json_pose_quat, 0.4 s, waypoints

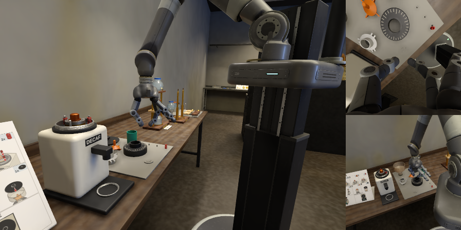R 379 -341 181, 1 2 -100, -97 24 0, 21, tips 0 -23 176, 30 122 159, 0 21 178, -30 124 157. Base. Camera 712 381 388, -54 -81 -21, -84 55 3
{"arm": {"position": [0.379, -0.341, 0.181], "rotation": [0.009, -0.616, 0.788, 0.006], "gripper": 0.021, "thumb": [0.000, -0.023, 0.176], "index": [0.030, 0.122, 0.159], "middle": [0.000, 0.021, 0.178], "ring": [-0.030, 0.124, 0.157]}, "base": [0.000, 0.000, 0.000]}

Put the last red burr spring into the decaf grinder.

{"arm": {"position": [0.250, -0.386, 0.090], "rotation": [-0.012, -0.563, 0.826, 0.018], "thumb": [0.000, -0.022, 0.176], "index": [0.030, 0.126, 0.156], "middle": [0.000, 0.020, 0.178]}}
